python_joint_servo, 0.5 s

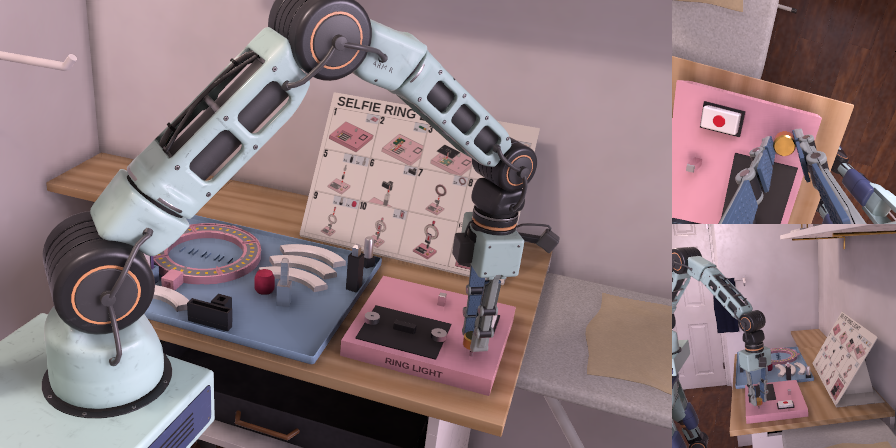R joints 41 40 2 90 -2 51 18, 452 -350 76, 0 0 -100, -84 -55 0, 29. Torso joints 438. Base. Camera -559 -526 754, 82 34 -45, 41 -91 5
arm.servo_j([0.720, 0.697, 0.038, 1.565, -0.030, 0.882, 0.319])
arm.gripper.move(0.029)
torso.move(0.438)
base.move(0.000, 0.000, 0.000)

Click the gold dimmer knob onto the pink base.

arm.servo_j([0.718, 0.739, 0.036, 1.569, -0.031, 0.838, 0.315])
arm.gripper.move(0.000)
